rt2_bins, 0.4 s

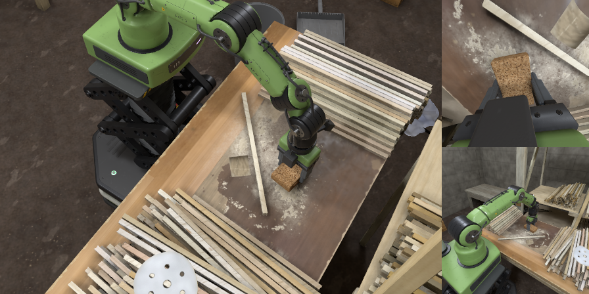R 548 -70 39, 0 0 -100, -98 17 0, 61. Camera 722 -692 1150, -29 44 -85, 84 55 0

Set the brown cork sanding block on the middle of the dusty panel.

0 129 128 114 128 129 128 117
